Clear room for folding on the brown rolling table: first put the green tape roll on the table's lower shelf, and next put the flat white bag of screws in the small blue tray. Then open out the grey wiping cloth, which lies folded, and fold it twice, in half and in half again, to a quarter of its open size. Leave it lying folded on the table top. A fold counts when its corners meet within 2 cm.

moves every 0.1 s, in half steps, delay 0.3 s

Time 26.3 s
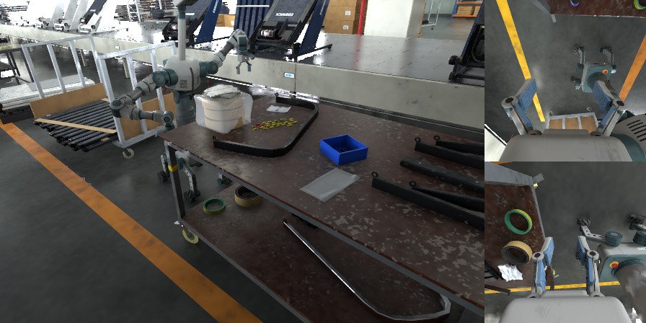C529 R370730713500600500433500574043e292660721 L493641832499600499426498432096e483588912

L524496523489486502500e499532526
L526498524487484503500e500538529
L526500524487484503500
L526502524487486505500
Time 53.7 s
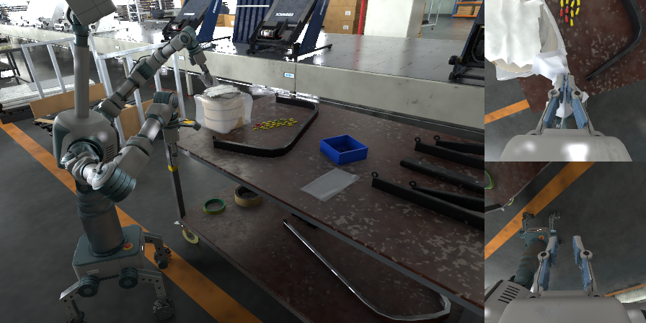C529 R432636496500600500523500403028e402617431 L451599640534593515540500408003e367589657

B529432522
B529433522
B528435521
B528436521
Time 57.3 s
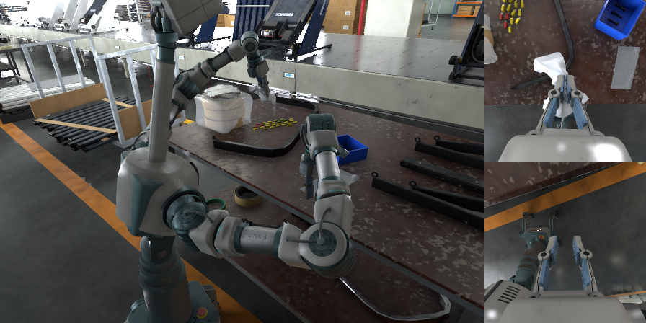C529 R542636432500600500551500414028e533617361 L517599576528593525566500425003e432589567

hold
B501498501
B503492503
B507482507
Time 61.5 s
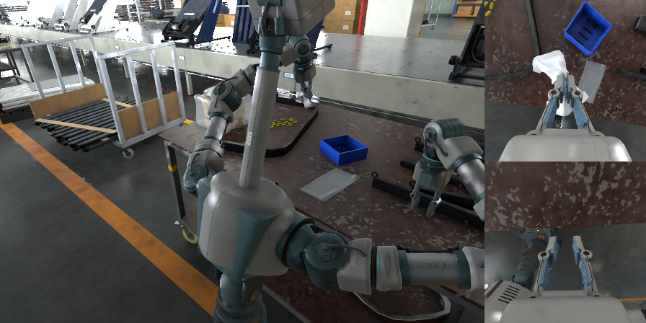C529 R611636415500600500568500426028e617617344 L558599551522593530580500439003e476589525

hold
hold
hold
hold
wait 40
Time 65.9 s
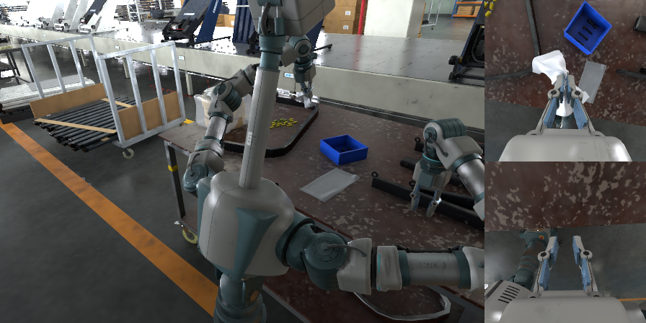C529 R611636415500600500568500426028e617617344 L558599551522593530580500439004e476589525

hold
hold
hold
hold
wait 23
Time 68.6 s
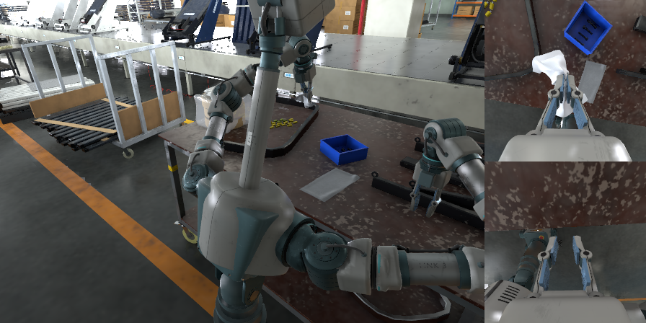C529 R611636415500600500568500426028e617617344 L558599551522593530580500439004e476589525

hold
hold
hold
hold
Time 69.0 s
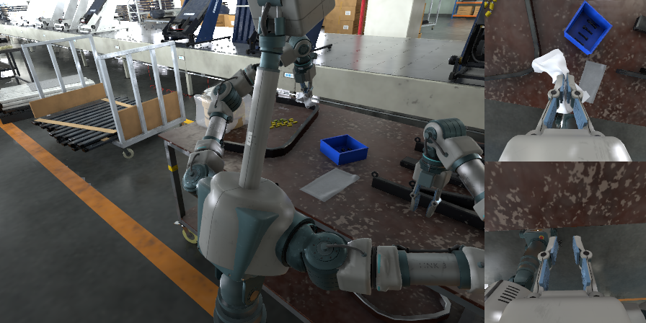C529 R611636415500600500568500426028e617617344 L558599551522593530580500439003e476589525

hold
hold
hold
hold
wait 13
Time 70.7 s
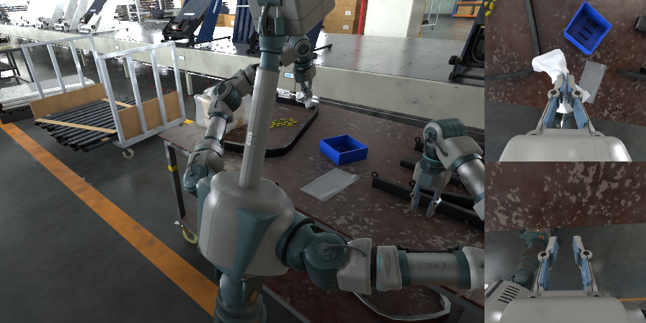C529 R611636415500600500568500426028e617617344 L558599551522593530580500439004e476589525

hold
hold
hold
hold
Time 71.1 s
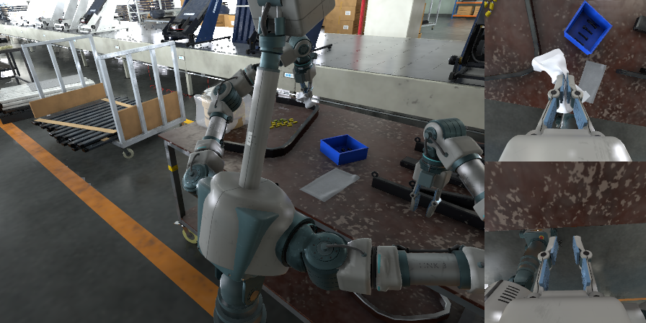C529 R611636415500600500568500426028e617617344 L558599551522593530580500439003e476589525

hold
hold
hold
hold
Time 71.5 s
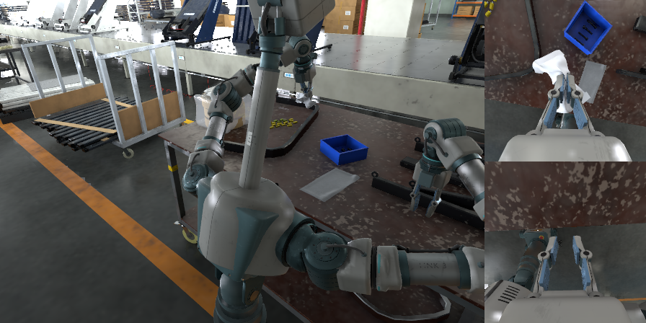C529 R611636415500600500568500426028e617617344 L558599551522593530580500439004e476589525

hold
hold
hold
hold
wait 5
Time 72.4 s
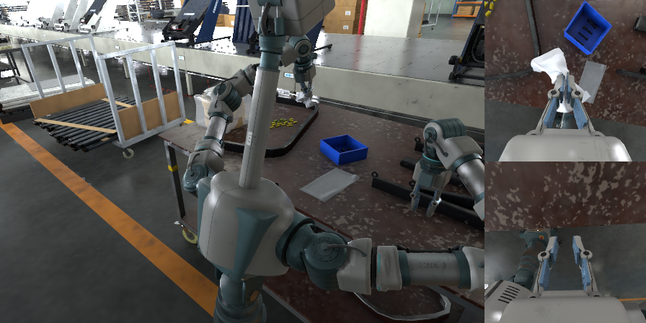C529 R611636415500600500568500426028e617617344 L558599551522593530580500439004e476589525

hold
hold
hold
hold
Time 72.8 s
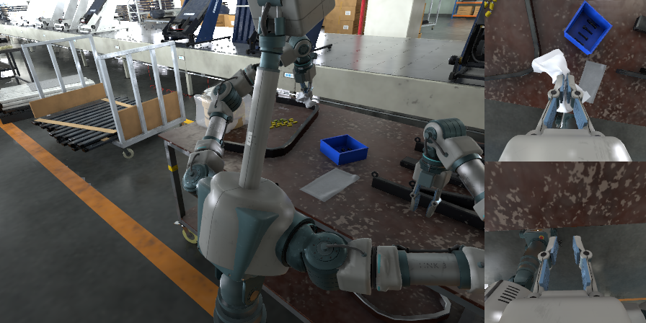C529 R611636415500600500568500426028e617617344 L558599551522593530580500439004e476589525

L509508504502504500500
L522522511504508499500
L541544521508514500500
L557558528511520498500
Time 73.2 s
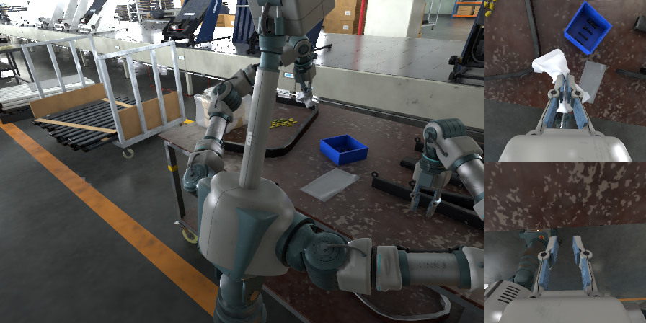C529 R611636415500600500568500426028e617617344 L558599551523593530579500439004e477589525

L568568535513524497500
L570572535513526497500
L572572536515528497500e546540504
L572572536515528497500e549542500
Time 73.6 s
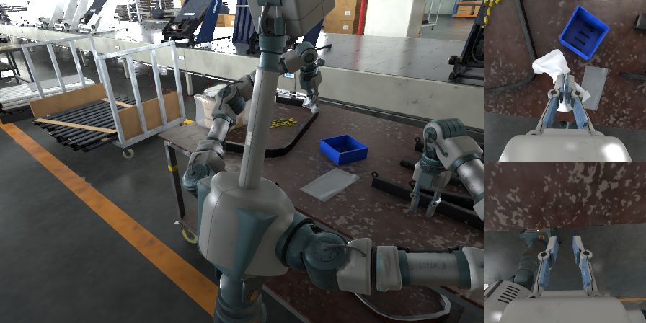C529 R611636415500600500568500426028e617617344 L567608555526591532573503432004e481593527

L572572536515526497500e554544495
L572574536515526497500
L570570535513526497500
L563562532513524497500
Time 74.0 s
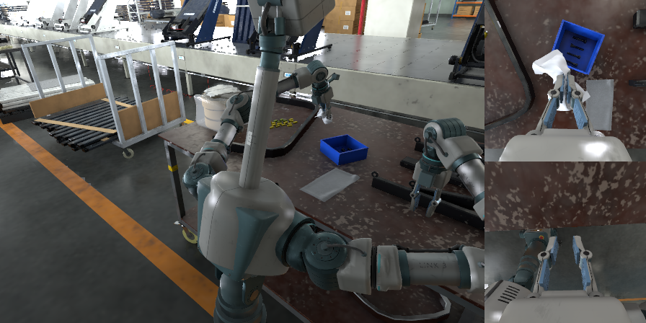C529 R611636415500600500568500426028e617617344 L584624563533588534558509419004e490602528

L545546522511518496500
L528528514507512497500
L511512506
L500502502502502498500
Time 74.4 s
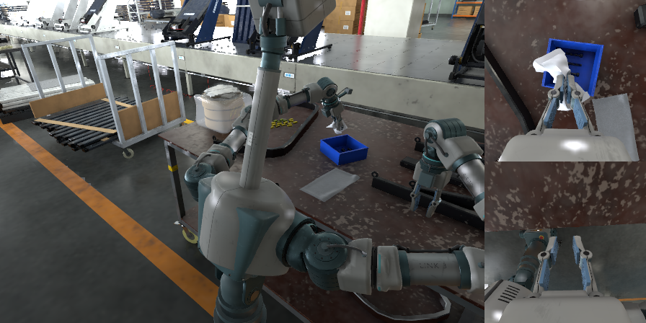C529 R612636415500600500568500426028e617617344 L599640570541585535542516411004e502612525

hold
hold
hold
hold
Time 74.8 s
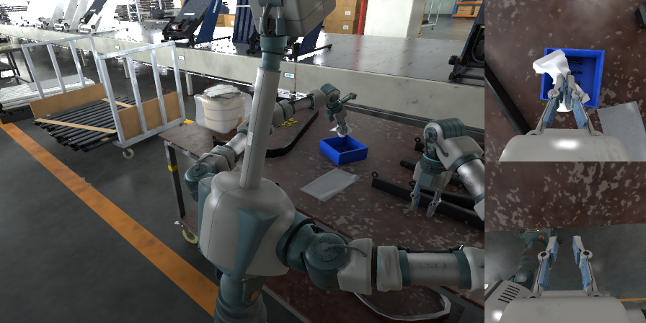C529 R612636415500600500568500426028e617617344 L604645572544583535537519409004e506615523

L497496495
hold
hold
hold
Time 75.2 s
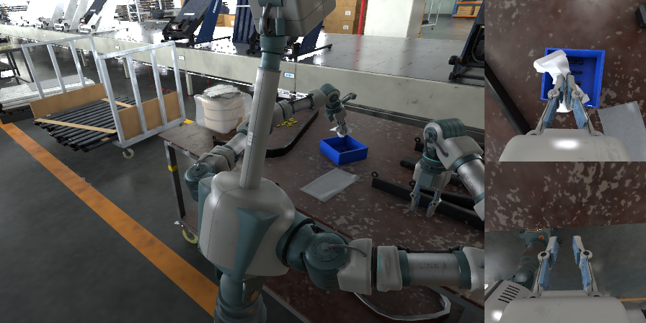C529 R611636415500600500568500426028e617617344 L604645572544583535537519409004e506615523

hold
hold
hold
hold
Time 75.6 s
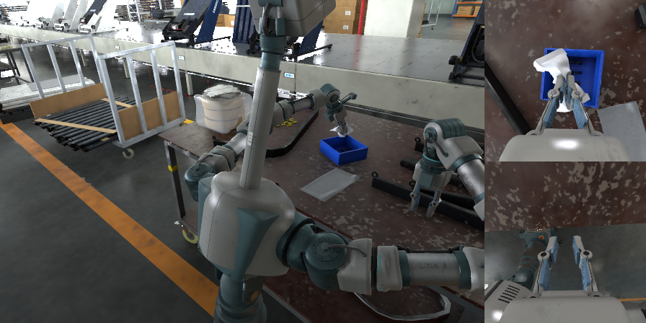C529 R611636415500600500568500426028e617617344 L604644572544583535537519409004e506615523

hold
hold
hold
hold
hold
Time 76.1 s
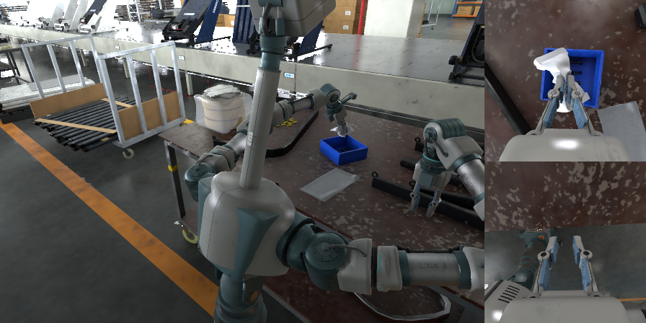C529 R611636415500600500568500426028e617617344 L604644572544583535537519409004e506615523

hold
hold
hold
hold
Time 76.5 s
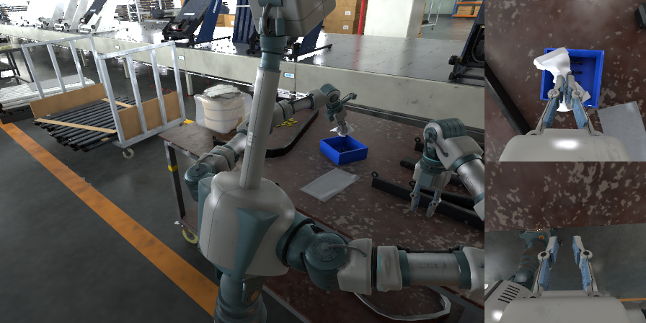C529 R611636415500600500568500426028e617617344 L604644572544583535537519409004e506615523

hold
hold
hold
L496512499
L496530499
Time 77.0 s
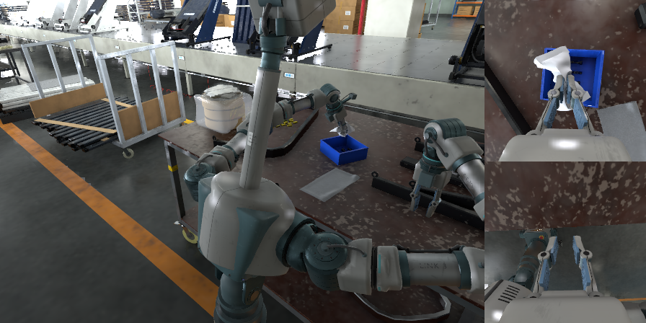C529 R611636415500600500568500426028e617617344 L604644572544583535537519409004e506615523

L496548499
L496558499e498528508
L494560499
L495550497
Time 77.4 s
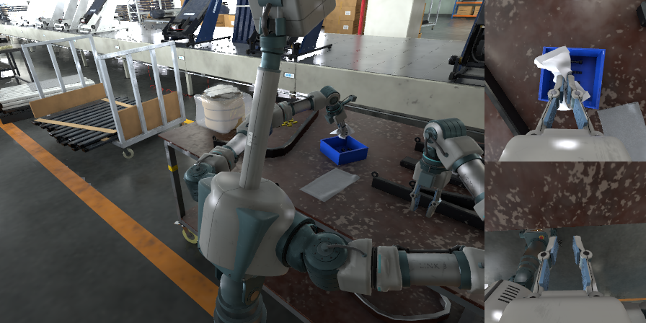C529 R611636415500600500568500426028e617617344 L604649572544583535537519409004e505618525

L496542499
L496532499
L496524497
L496516499
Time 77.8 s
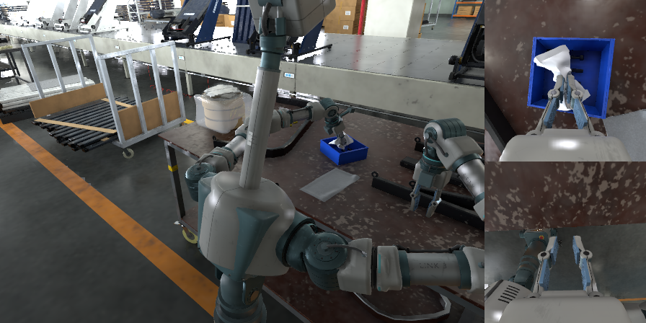C529 R611636415500600500568500426028e617617344 L604662572544583535537519409004e503623527

hold
L496500499
hold
hold
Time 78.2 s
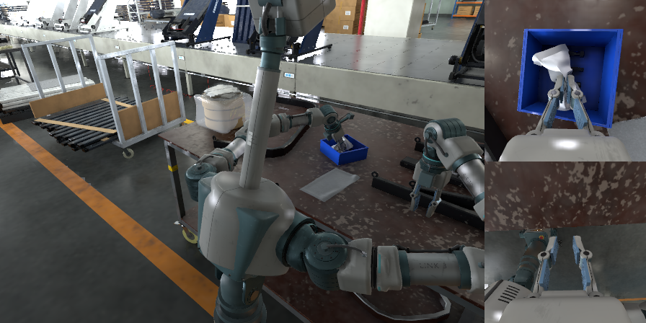C529 R611636415500600500568500426028e617617344 L604667572544583535537519409003e503625528

hold
hold
hold
hold
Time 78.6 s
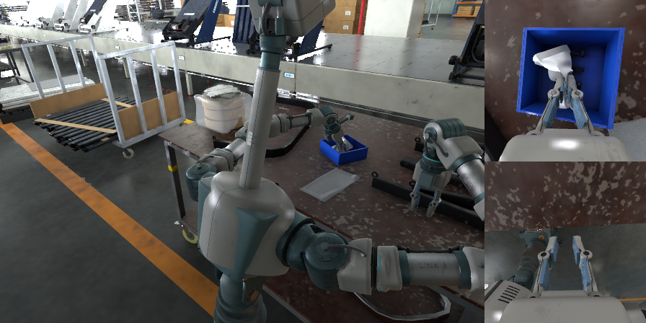C529 R611636415500600500568500426028e617617344 L604668572544583535537519409004e503625528

hold
hold
hold
hold
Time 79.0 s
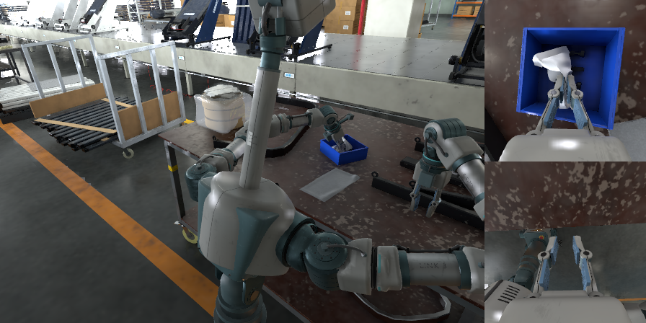C529 R611636415500600500568500426028e617617344 L604668572544583535537519409003e503625528

hold
hold
hold
hold
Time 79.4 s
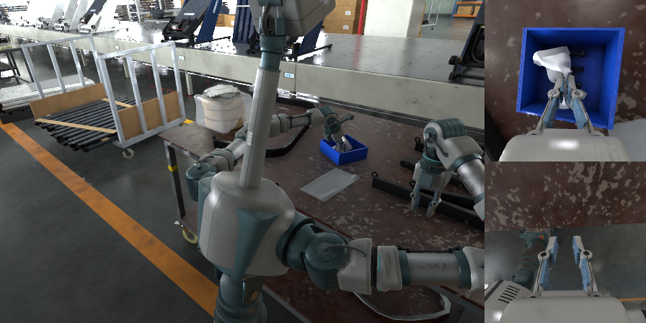C529 R611636415500600500568500426028e617617344 L604668572544583535537519409004e503625528

hold
hold
hold
hold
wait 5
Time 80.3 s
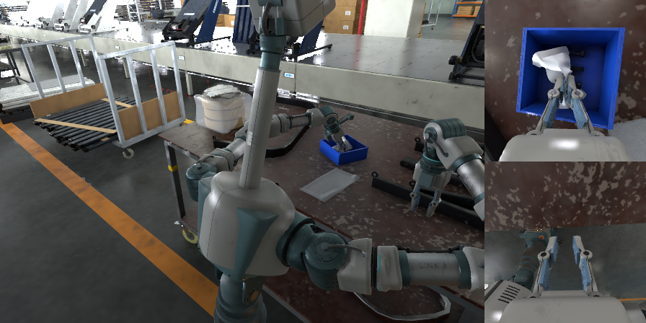C529 R611636415500600500568500426028e617617344 L604668572544583535537519409004e503625528

hold
hold
hold
hold
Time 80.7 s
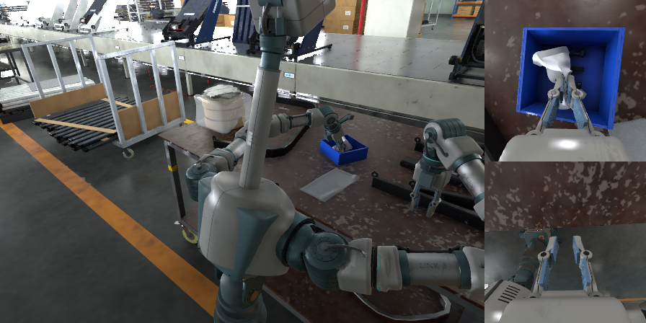C529 R611636415500600500568500426028e617617344 L604668572544583535537519409004e503625528

hold
hold
hold
hold
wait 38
